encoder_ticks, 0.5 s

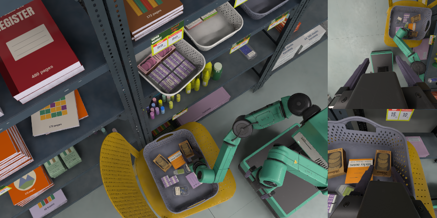R joints 62 24 -109 51 54 -86 145, 497 -366 468, -11 -70 -70, -99 15 0, 51. L joints 134 -12 -95 36 128 -115 55, 455 -43 980, 0 0 -100, 0 -100 0, 80. Torso joints 488. Camera 802 -51 2200, -18 -32 -93, -83 55 -3
2752,2315,810,2631,2667,1075,3697,51,3569,1908,969,2454,3509,736,2675,80,488

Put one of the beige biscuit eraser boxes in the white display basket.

2807,2370,795,2747,2670,1025,3718,42,3569,1909,968,2457,3510,737,2675,80,488
